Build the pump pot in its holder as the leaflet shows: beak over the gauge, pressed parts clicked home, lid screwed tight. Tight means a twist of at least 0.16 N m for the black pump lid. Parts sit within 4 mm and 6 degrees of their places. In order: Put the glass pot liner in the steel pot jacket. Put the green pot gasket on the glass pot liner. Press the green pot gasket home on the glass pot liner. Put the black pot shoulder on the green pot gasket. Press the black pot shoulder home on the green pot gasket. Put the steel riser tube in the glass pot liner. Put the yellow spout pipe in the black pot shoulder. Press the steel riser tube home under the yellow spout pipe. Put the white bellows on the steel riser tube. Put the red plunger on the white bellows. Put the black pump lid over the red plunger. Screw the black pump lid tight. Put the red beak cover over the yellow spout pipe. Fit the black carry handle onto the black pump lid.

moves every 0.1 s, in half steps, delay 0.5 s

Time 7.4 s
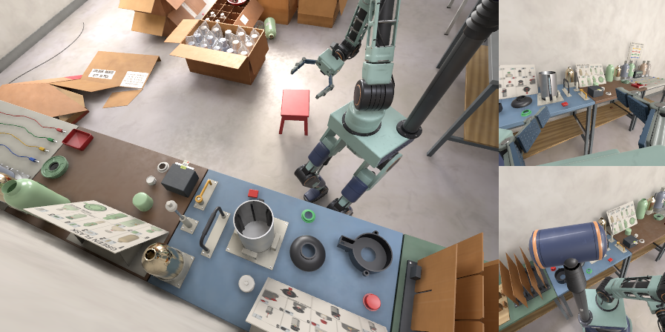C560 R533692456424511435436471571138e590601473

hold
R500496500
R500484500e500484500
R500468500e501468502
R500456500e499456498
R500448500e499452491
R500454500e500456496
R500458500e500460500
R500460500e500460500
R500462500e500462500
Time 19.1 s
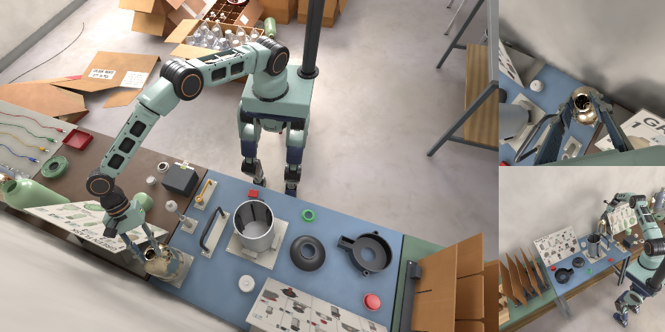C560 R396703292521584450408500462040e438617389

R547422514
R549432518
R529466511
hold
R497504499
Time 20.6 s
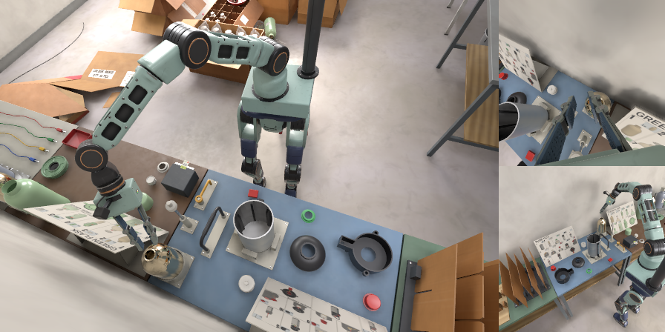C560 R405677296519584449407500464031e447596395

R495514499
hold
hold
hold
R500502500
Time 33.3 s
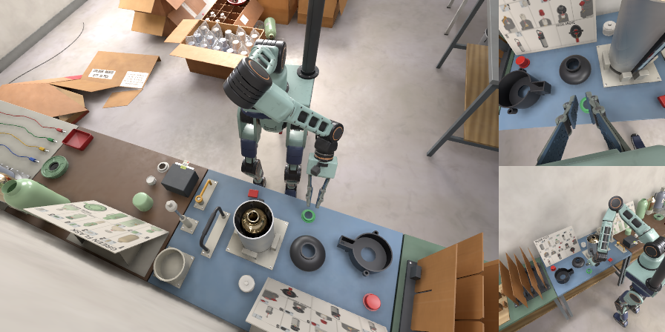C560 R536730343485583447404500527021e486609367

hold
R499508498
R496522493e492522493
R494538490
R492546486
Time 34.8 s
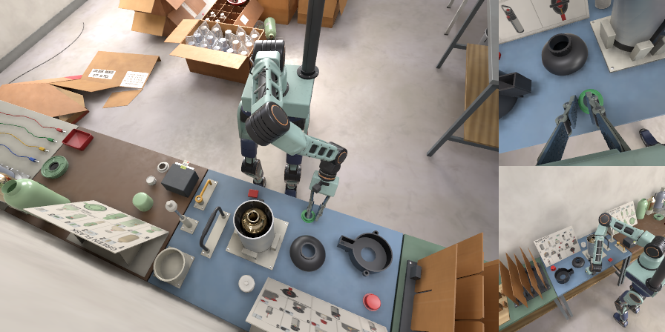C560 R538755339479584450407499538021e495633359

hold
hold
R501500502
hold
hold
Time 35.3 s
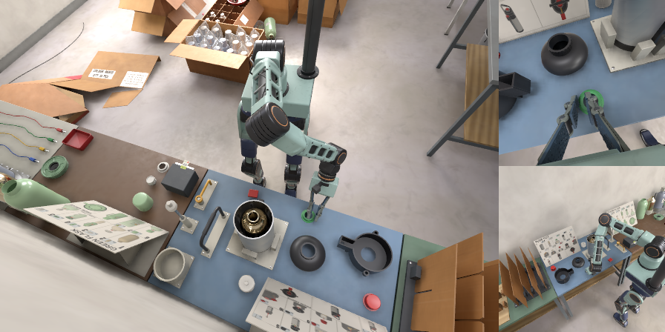C560 R537756339479584449407500538012e495633359

hold
R500486500
R499468498
R495444496
R491426496500498500500
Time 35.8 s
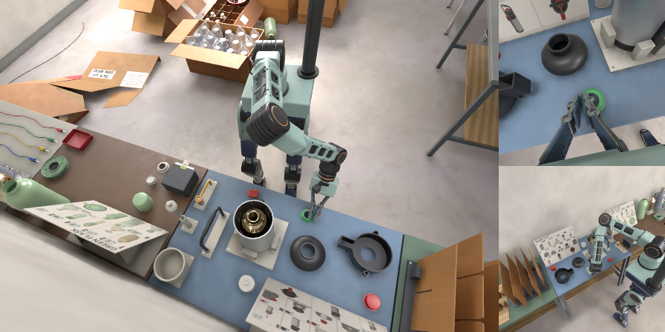C560 R538756339479584449407500538006e495633359

R480410493499496498500
R469402490501494497500e443408542
R461400485502492499500e436404553
R458402483500492500500e440404565
R455402482499492498500e442404580
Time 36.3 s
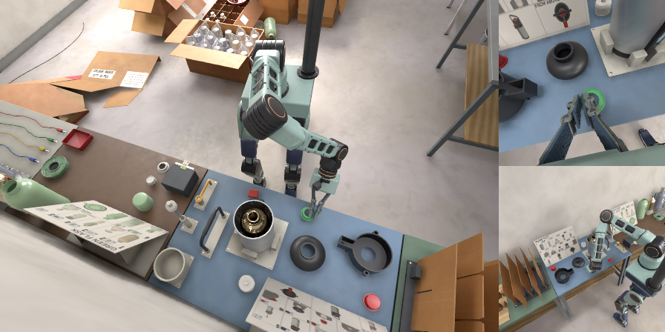C560 R537747339480584449407500537006e493627360

R452404484499490498500e444408590
R445408481499490498500e449414599
R440412477499490498500e456422604
R431420473499490498500e463432607
R421430472499492498500e469448601
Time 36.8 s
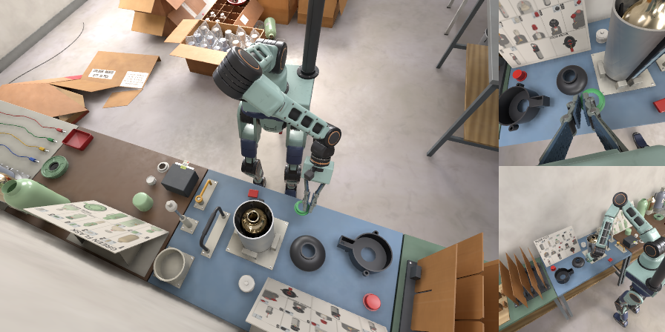C560 R527720336485584448405501531006e478602373

R413442470499492498500e470464591
R409456467499490498500e470478573
R414474467500490500500e468494549
R421488472498492501500e464506530
R445504481
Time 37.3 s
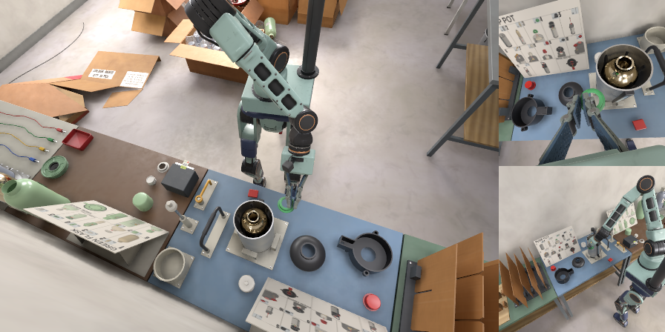C560 R510696330491584446402503521006e465579401

R469514490498498501500
R488512495
hold
hold
R498510501501500497500
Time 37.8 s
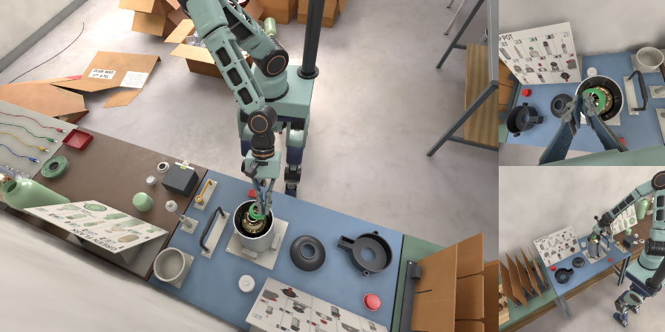C560 R488688322496584446401504514006e456574418

R497520502501500495500
R497524499
R500522500
R500522500
R500520500
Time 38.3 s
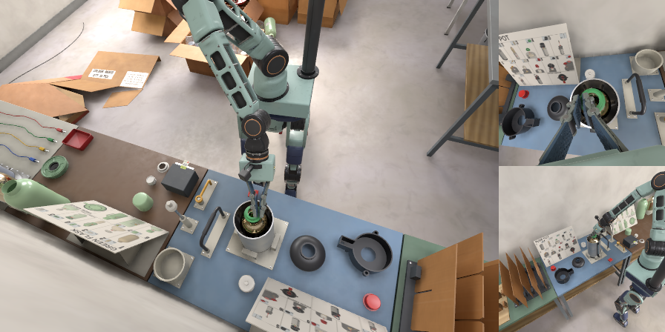C560 R485690321496584445401504513006e454576418

R500512500
hold
R501502502502500499500
hold
hold
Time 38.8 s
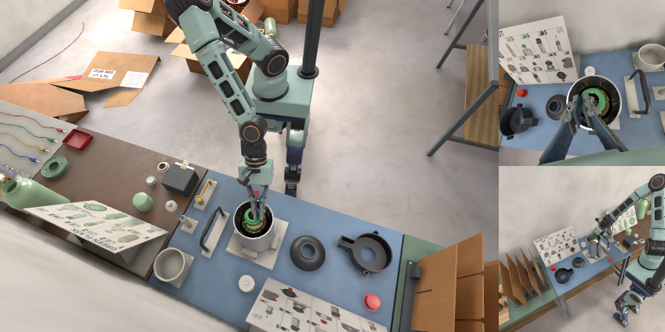C560 R485696321498584445401506513006e450580415

R500502500500500500511
hold
hold
hold
hold
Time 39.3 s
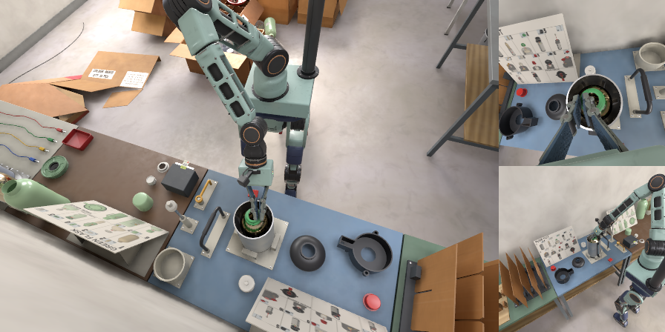C560 R485697321499584446401507513006e449581414

R498502501
hold
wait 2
R500488500
R497476499500500500516
R480480502
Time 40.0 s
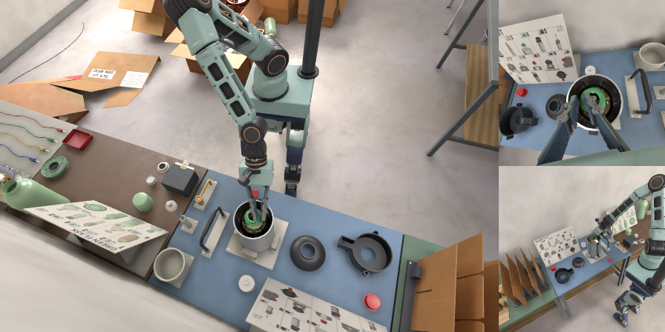C560 R485697321499584446401507513017e449580414

R467494503
R473506502e484508509
R491514501
R500518500
R500518500
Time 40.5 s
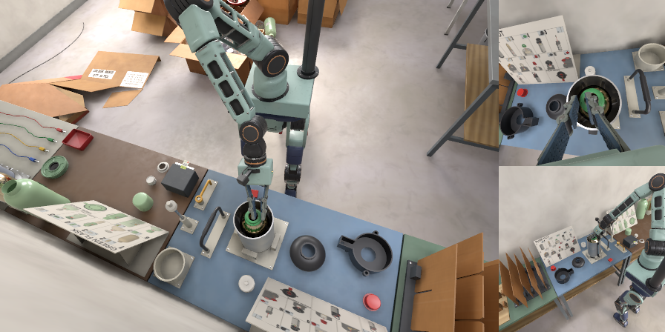C560 R485695321499584446401507513018e451579416

R501516502
hold
hold
hold
R504498500
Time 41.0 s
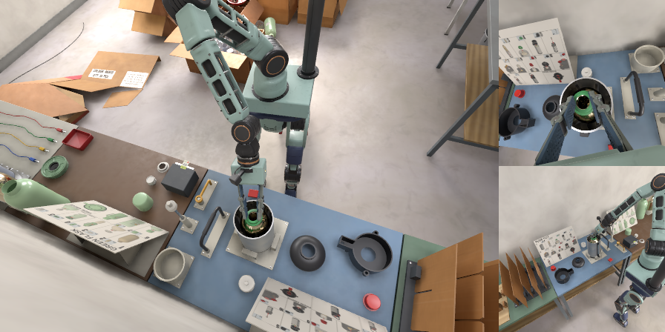C560 R480696321499584446401507513033e448580417

R507484500
R512474500
R519472501
R543480498500498500500
R571490498500494500500
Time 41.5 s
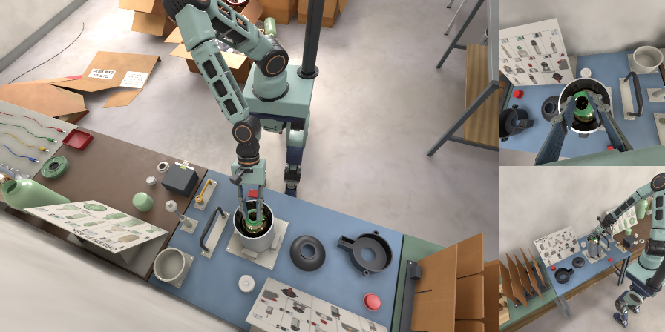C560 R479696321498584445401506513033e448580417

R594500499498488501500e520502467
R604510500496482500500e513512455
R606518499496478500500e510520446
R607524498496476500497e509528439
R607530498496476500500e507538433
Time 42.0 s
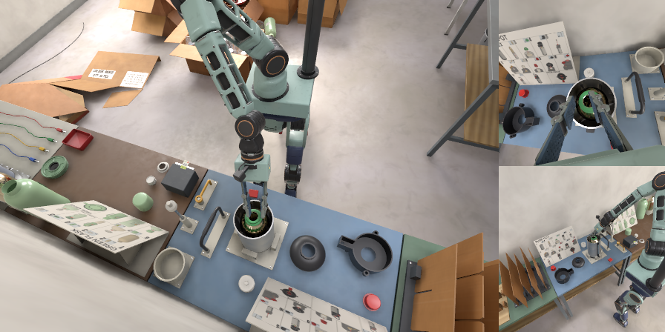C560 R485691322499584446401507512033e453576419

R603534498496476500497
R603536498495474499500
R606540499495474499500
R603542498496474500500
R603542498496474500500
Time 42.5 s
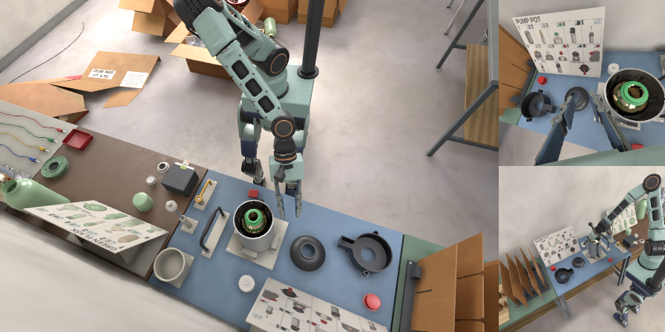C560 R510693321506583444400506497033e458580406

R601542499496474500500e534562434
R599544500496474500500
R600546497496474500500
R599544496495474499500
R597546497495474499500
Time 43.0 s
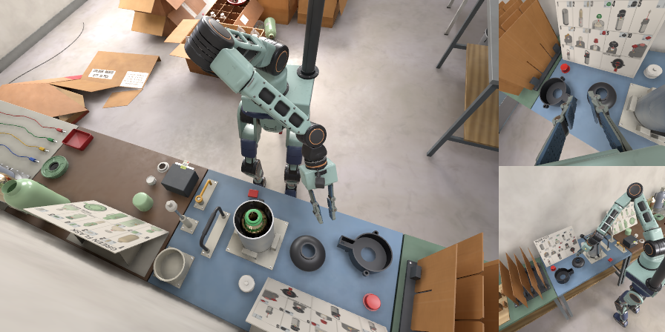C560 R541704321521580444404505471029e464593386

R592550495496476500500
R581552492496478500500
R566550490496480500500
R540540489496486500500
R520528491497490499500
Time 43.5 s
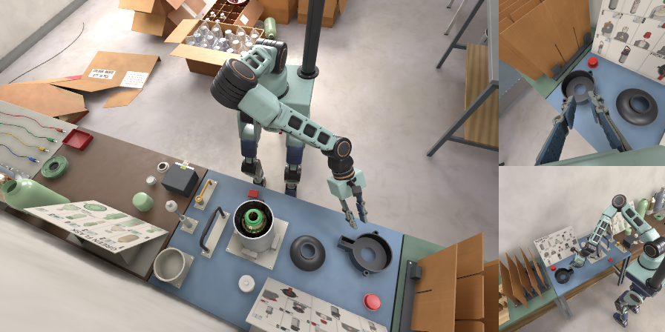C560 R569716320534578447414503449029e477609369

R506514494
hold
hold
hold
R504510495
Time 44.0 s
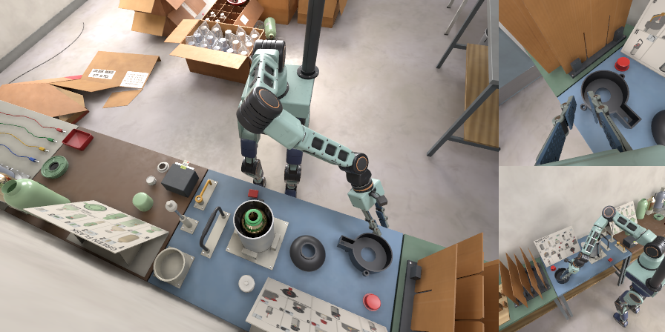C560 R589729318543576451425500434029e490623361

R509522492
R514536488
R515544487
R515544487
R512538489
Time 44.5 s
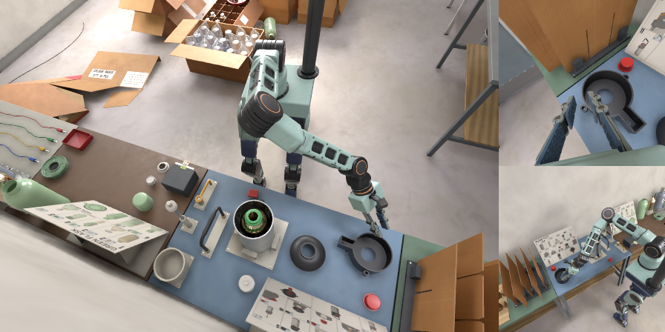C560 R590731317544576452427500432029e490625361

R508530491
R506520494
R503510498
hold
hold
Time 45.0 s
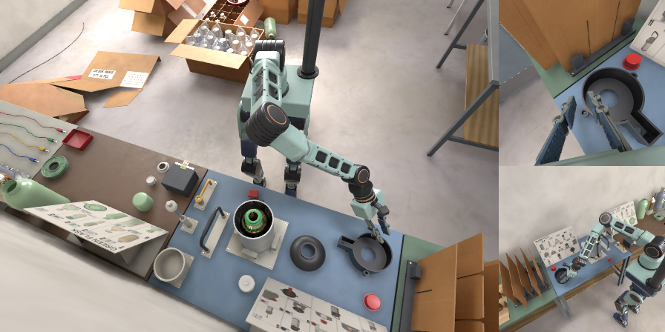C560 R594741314544576452427500432029e494634358

R500498500500500500471
hold
hold
hold
hold
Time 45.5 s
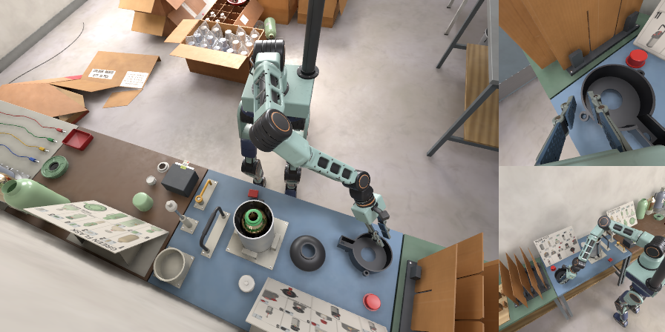C560 R595746312544576452426500432029e496639358

hold
hold
hold
hold
hold
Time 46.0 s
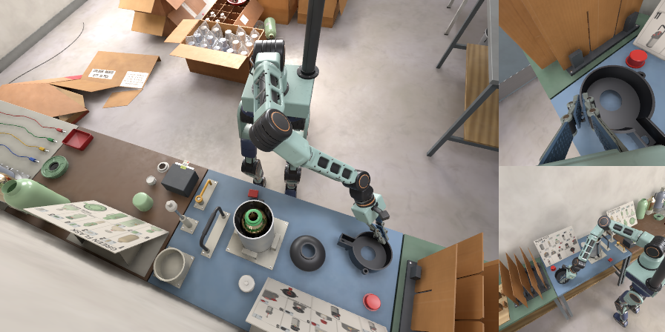C560 R595745312544576452426500432005e496639358

R500486500
R497470499
R488450500500502500500
R477434500500506500500
R457424497500512500500
R440422496500520500500
R428426496500528500500
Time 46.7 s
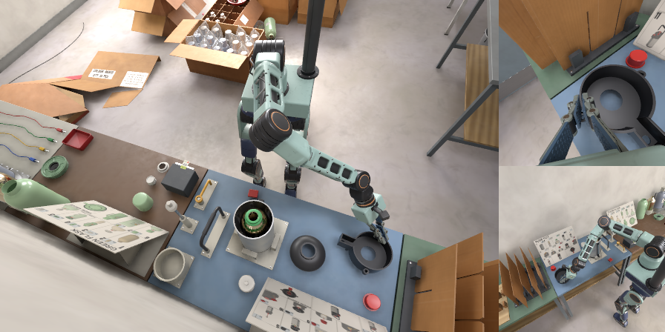C560 R595744312544576452426500432005e496638358

R426430497500534500500e459446526
R428436496500536500500e467450526
R425438495500536500500
R428440496500536500500
R426440497500538500500
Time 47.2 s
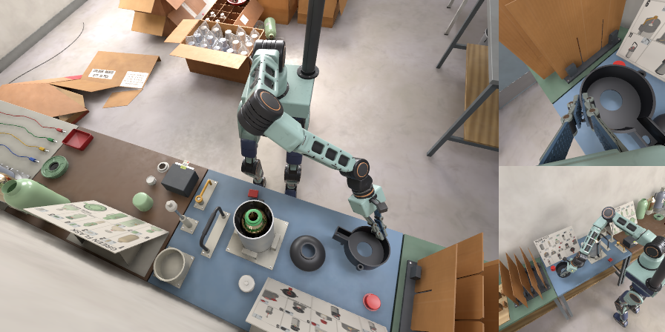C560 R588729312541575449422500437005e489622362

R425440495500538500500
R425440495500536500500
R424442496500536500500
R422444497500538500500e482458536
R419446496500538500500
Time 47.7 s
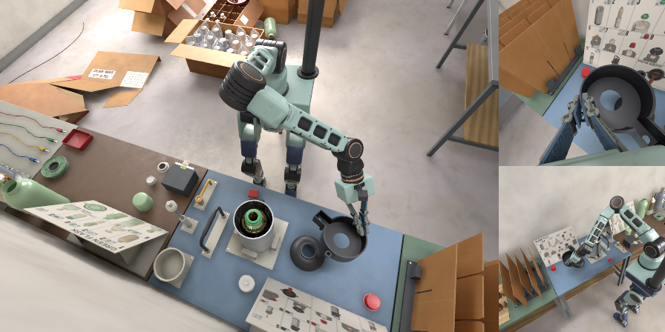C560 R566709311522575438405501468005e480607370

R416450495500536500500
R416454498500536500500
R416456498500536500500
R414462499500536500500e484478532
R409468499502538499500e484484528
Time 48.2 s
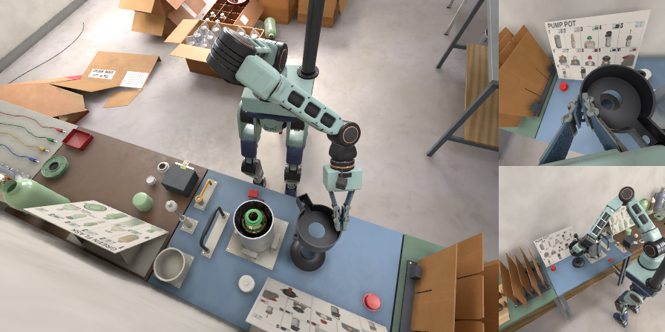C560 R545693310500575434400502502005e475593380

R406476501500538500500e486486524
R409482502501536502500e487488521
R416492503501532502500e489494513
R429502502500526500500e490500506
R453510502500520500500
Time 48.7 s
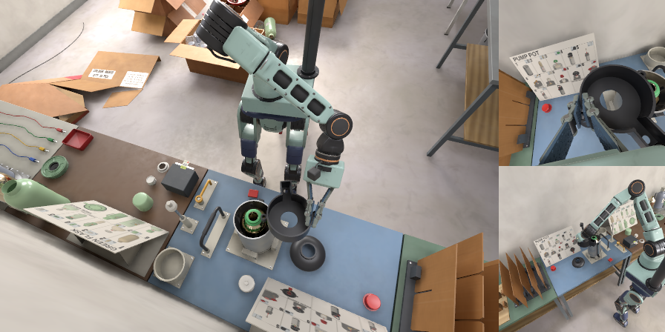C560 R522681310479576438407503535005e470584391

R470514501501514502500
hold
hold
R501500502
R500500500500500500500
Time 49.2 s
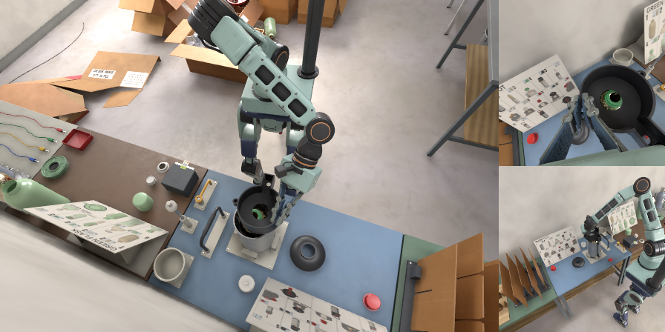C560 R498677311462576448422504562005e466581396

R500502500
R496512500
R490526499500498500500
R490538499
R493542500
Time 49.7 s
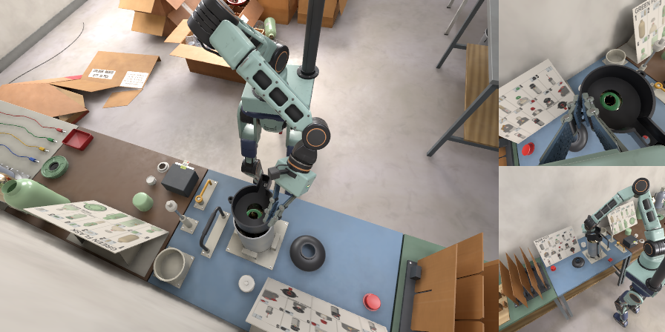C560 R495679311458576450426503567005e466582395

R498536501
R498524501
R501512502
hold
hold
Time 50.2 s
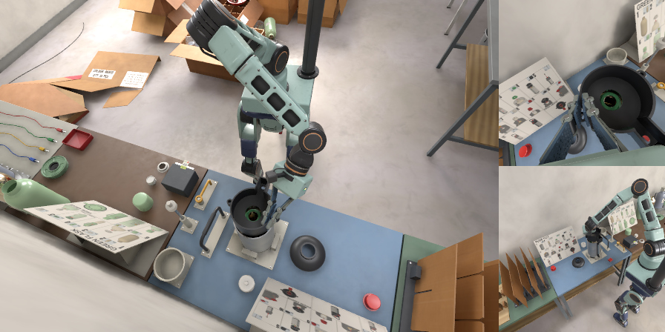C560 R493683310459576450426504567005e465584393

hold
R498498501500500500514
hold
hold
hold
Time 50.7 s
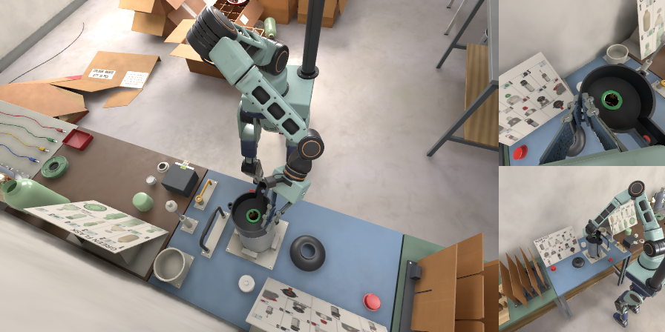C560 R493690310459576450425504567005e465587390

hold
hold
R500488500500500500540e497500502
R500476500500500500540
R498466501500502500540
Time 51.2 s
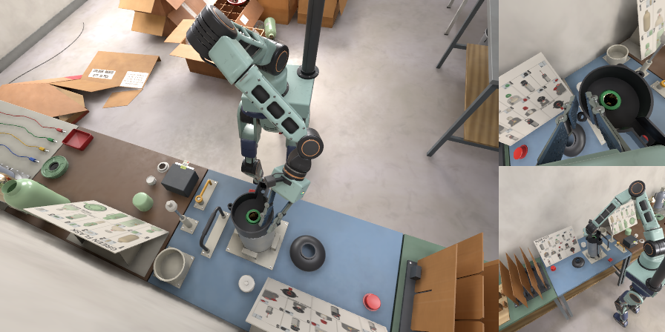C560 R492690311459576449425504566020e465587391

R495464503500502500540
R484472512500500500540
R470486524500498500540
R455498533500500500540
R450506538500500500539e476484542
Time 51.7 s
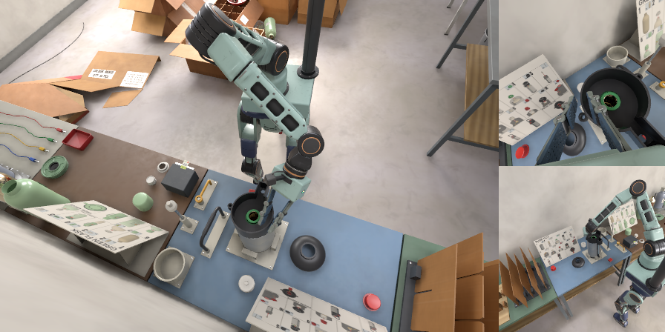C560 R492687311459576450425504566031e464586392

R458516531e478494529
R471524522e485502511
R487530510e492510493
R497532502e493516481
R500530500e494518478
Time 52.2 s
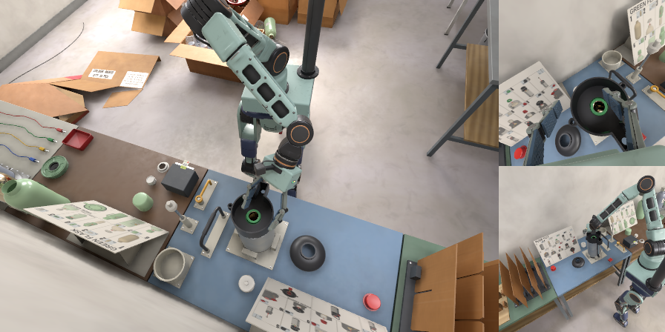C560 R485682316459576450425504567101e462580401

R502532499
R502532499
R503530501501502495496
R503528501
hold
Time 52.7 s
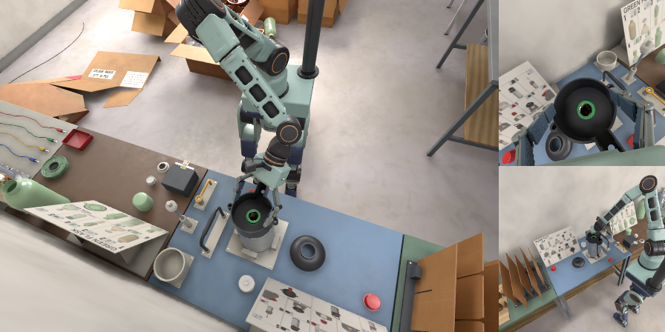C560 R479688320458575449425503566120e459581403

hold
hold
R501514502
R500500500
R498484501
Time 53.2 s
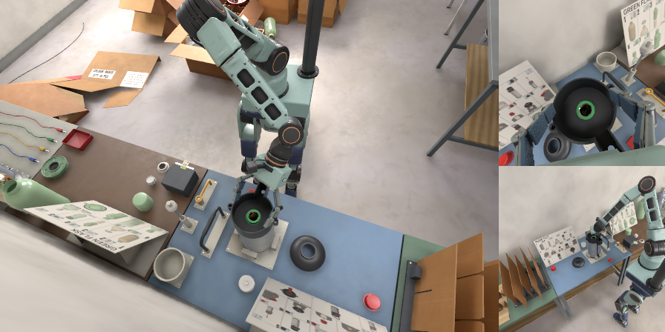C560 R479688320457575449425501566120e459582401

R489468502
R469466506498502497500
R446476515499506498487e484482548
R422488522500512500500e480488546
R404494526502516499464e482490545
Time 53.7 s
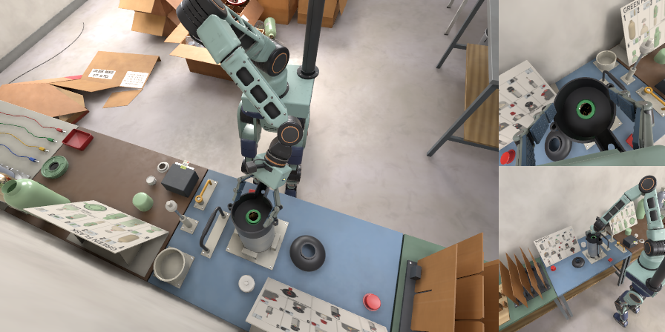C560 R480687320458576451426502567117e459581403

R398496527502518499500e482492541
R397500530503520501468e482496533
R394502529503522501500e482500529
R394502529501522502500e480504525
R397504530501520502500e478506522
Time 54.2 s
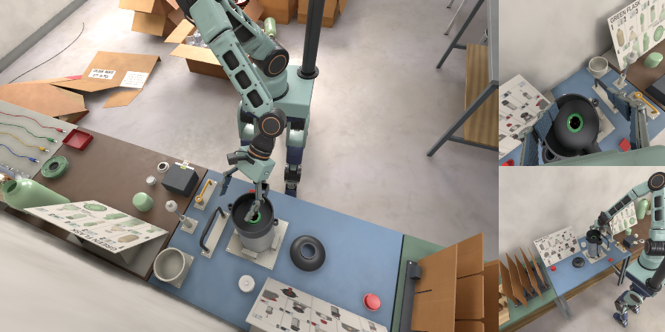C560 R465681324456576453430503571103e457576414

R399508529503520501500e477510516
R407512524503520501500e475514508
R420516518501516502500e476518502
R448518510501510502500
R471518505501508502500
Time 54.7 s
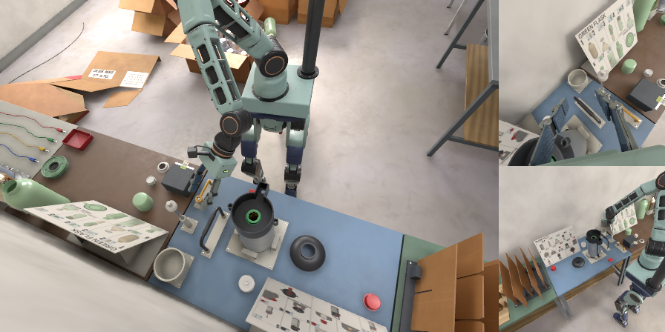C560 R437681332448577464445502584064e452575424

R487512501
hold
hold
hold
R496510498
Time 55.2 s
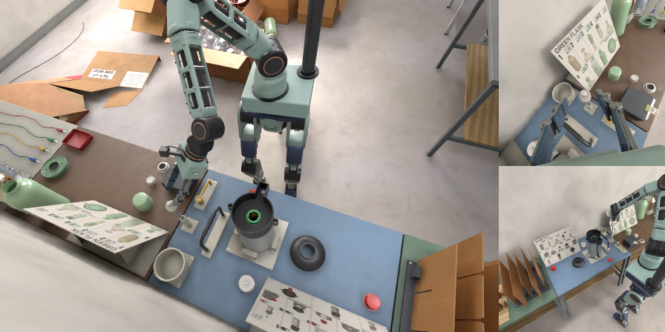C560 R416685337443578473458500591064e445579426

R491524496
R483538494
R478548490
R479550491
R482544492
R488532495e478526490
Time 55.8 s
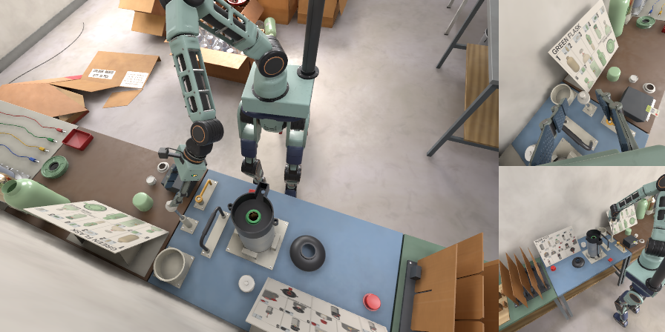C560 R415687337442577474459500591064e444580425

R494522497
hold
R499502498
hold
R500500500500500500464
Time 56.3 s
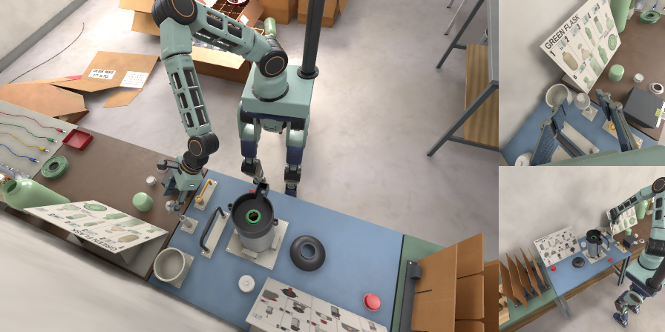C560 R409699335443578474459500591064e438588419

hold
hold
hold
hold
hold
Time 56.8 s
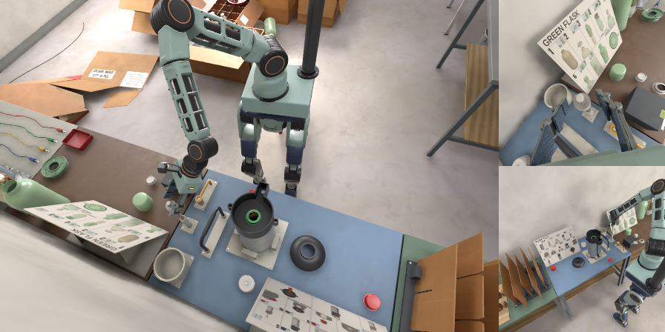C560 R409702334443578474459500591064e435591418

hold
hold
R500500500500500500490
hold
hold
